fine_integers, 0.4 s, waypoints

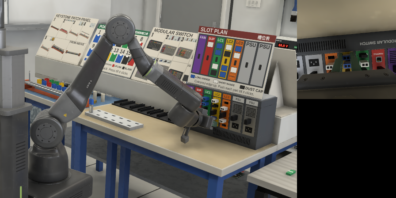R 540 -427 62, 93 -20 -32, 21 98 0, 18. Base. Camera -1107 -1046 574, 85 47 -24, 50 -86 7
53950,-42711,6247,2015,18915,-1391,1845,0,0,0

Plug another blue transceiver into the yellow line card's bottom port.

54006,-42739,6168,2003,18896,-1394,3045,19,-6,5
